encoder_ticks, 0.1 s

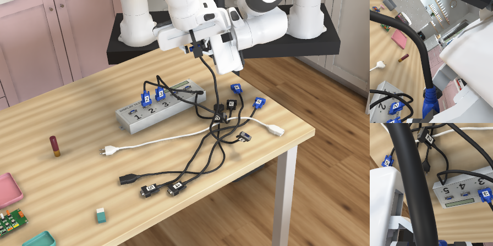R joints 10 40 14 60 4 92 10, 711 -98 1070, -26 14 -96, 17 -97 -19, 42. L joints -26 70 83 97 73 6 -89, 693 -86 1058, 31 -95 -7, -53 -24 82, 15. Camera 2045 -56 1852, -78 -5 -63, -2 100 -6
2158,2499,2210,2736,2095,3091,2162,42,1754,2843,2997,3149,2873,2111,1040,15

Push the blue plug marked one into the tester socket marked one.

2158,2499,2210,2736,2095,3091,2162,2,1754,2844,2997,3149,2873,2111,1039,0
